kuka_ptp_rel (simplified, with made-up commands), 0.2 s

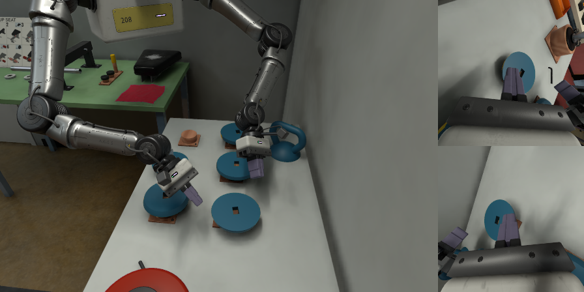R joints 34 28 -55 85 16 -40 -110, 627 -133 125, 74 28 -62, -4 -89 -45, 0. L joints 62 25 -99 78 11 -31 -72, 637 60 125, 70 -37 -62, -7 -89 45, 0. Torso joints 430. Base. Camera 1061 -359 653, -67 45 -59, 56 83 0

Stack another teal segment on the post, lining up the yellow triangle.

R: PTP_REL {A1 3.00, A2 -3.02, A3 -1.55, A4 -9.49, A5 5.15, A6 5.61, A7 -6.00}
L: PTP_REL {A1 -0.99, A2 -2.98, A3 0.14, A4 -7.49, A5 0.19, A6 2.67, A7 0.06}
L: GRIP(0.4)
